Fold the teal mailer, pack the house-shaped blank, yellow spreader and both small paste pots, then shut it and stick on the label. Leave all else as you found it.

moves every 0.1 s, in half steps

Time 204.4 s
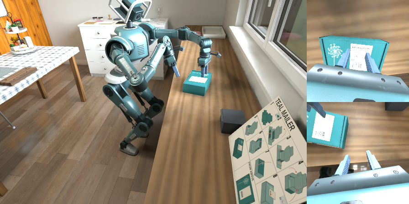C534 R533634528538591482497482402050e475620483 L580645555508600496444502417045e555595629

L492438606494512482500e528456636
L490452617494514482500e517468644
L490468623495514484500
L493480623495514484500
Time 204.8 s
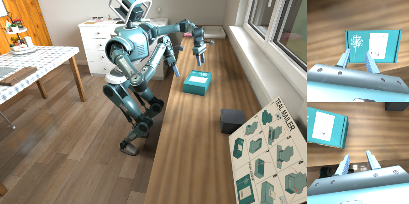C534 R533634528538591482497482402050e475620483 L578635578521597490437506423045e558588658

L492488626496514482500
L492490629498514484500
L493494633499512483500
L494496602500508487500
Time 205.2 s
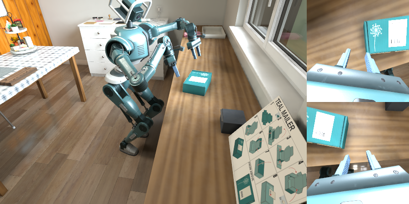C534 R533634528538591482497482402050e475620483 L577633604532593485431512429045e552590687

L497500548
L500500510
hold
hold
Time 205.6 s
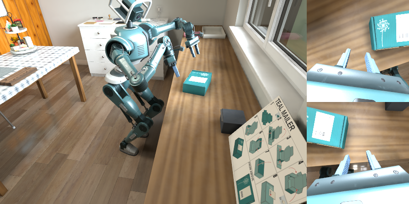C534 R533634528538591482497482402050e475620483 L576633610534593485430514430045e549591693

hold
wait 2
L500500500500502500500
hold
hold
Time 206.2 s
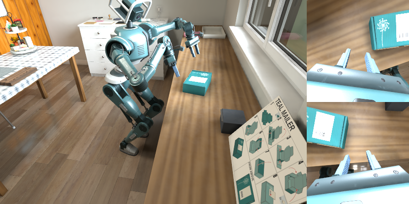C534 R533634528538591482497482402050e475620483 L576632610534593485429514431045e549591693

hold
hold
hold
hold
